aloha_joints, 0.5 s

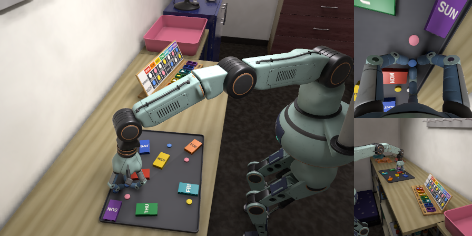R joints -34 72 31 -1 63 39, 583 432 6, 8 13 -99, 99 -9 7, 22, tips 0 -19 132, 16 10 133, -16 10 133. Torso joints 272. Base. Camera 305 907 741, 17 -75 -64, -98 -22 0
[-0.597, 1.256, 0.536, -0.021, 1.095, 0.679, 0.15, 0.000, -0.019, 0.132, 0.016, 0.010, 0.133, -0.016, 0.010, 0.133, 0.272, 0.000, 0.000, 0.000]

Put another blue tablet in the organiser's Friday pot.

[-0.597, 1.256, 0.535, -0.021, 1.096, 0.679, 0.05, 0.000, -0.012, 0.132, 0.010, 0.006, 0.133, -0.010, 0.006, 0.133, 0.272, 0.000, 0.000, 0.000]
